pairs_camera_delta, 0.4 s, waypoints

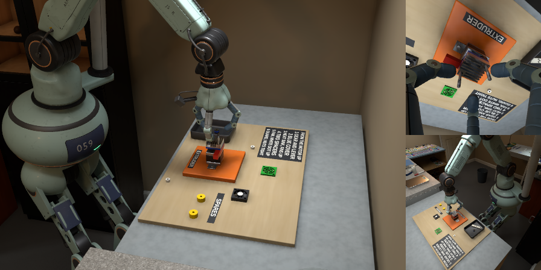R 33 -8 1215, 6 84 54, 27 -53 80, 54, tips 0 -34 136, 31 17 136, -31 17 136. Base. Camera 717, -3 -87 -49

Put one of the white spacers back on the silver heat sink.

position x=+18 y=-34 z=-4 rotation rx=-0.9 ry=-5.7 rz=-3.1 grip=-1 thumb thumb_x=+0 thumb_y=+0 thumb_z=+1 index index_x=+0 index_y=+0 index_z=+0 middle middle_x=+1 middle_y=+0 middle_z=+0 | base forward=+0 left=+0 turn_left=+0.0
